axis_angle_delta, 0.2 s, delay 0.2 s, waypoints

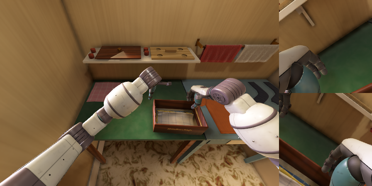R 608 -325 165, 3 0 -100, 100 0 3, 36, tips 21 30 153, 30 87 155, 6 87 154. L 717 -73 145, 2 0 -100, -100 0 -2, 70, tips 21 -13 153, 30 -103 155, 6 -103 154. Base. Head 0 46. Camera 187 0 682, 70 0 -72, 0 -100 0

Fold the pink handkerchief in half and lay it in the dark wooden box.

right position: 0.0 -0.1 0.0; rotation: 0.04 -0.52 -0.86 0.5; gripper: 3.6; thumb: 0.0 0.0 0.0; index: 0.0 -0.1 0.0; middle: 0.0 -0.1 0.0
left position: 1.0 1.0 -0.5; rotation: 0.85 -0.43 0.29 0.1; gripper: 7.0; thumb: 0.0 0.0 0.0; index: 0.0 0.0 0.0; middle: 0.0 0.0 0.0
base: 0.1 0.0 0.0
